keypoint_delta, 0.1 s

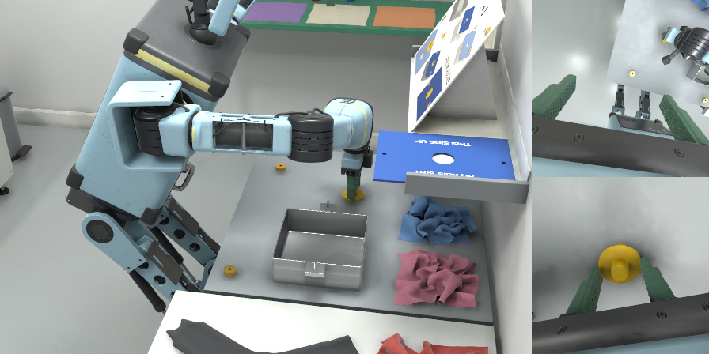R 205 1015 1541, 1 100 0, 31 0 95, 50. L 154 565 1757, 0 100 0, -13 0 -99, 110. Base. Camera 1041, -1 53 85, 100 2 0

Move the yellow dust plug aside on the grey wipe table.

R500500500502500507498500493 L500500500 B500500500
